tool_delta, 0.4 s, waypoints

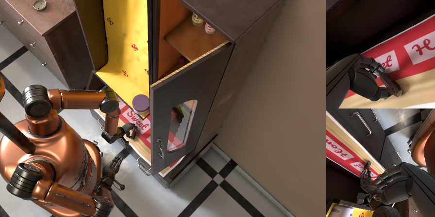R -178 1912 504, 51 -12 85, -26 92 29, 13, tips 12 27 104, 18 52 105, 3 52 105, -11 53 103. L -125 2025 694, 30 95 -9, -46 6 -89, 37, tips 13 -15 104, 17 -64 105, 4 -64 105, -11 -65 102. Camera 2425, 2 92 39, 100 -3 0

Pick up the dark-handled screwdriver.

R500500500t500500500i500500500m500500500r500500500 L499498502492494542500t500500500i500500500m500500500r500500500
